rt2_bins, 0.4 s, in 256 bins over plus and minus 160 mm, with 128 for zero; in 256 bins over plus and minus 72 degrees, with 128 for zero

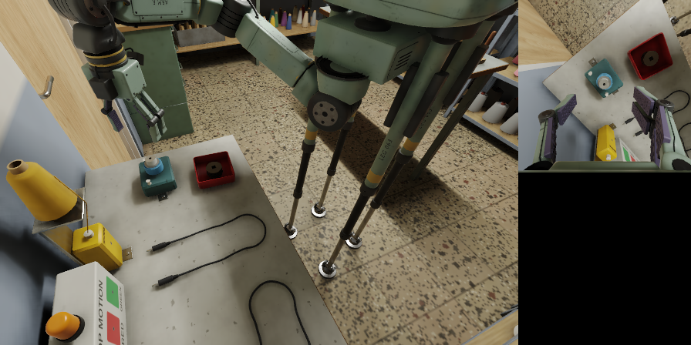R 668 -199 177, 0 0 -100, -60 80 0, 90. Base. Camera 751 318 530, -43 -51 -74, -77 64 1

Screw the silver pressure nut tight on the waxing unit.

1 128 128 128 128 128 128 65 128 128 128
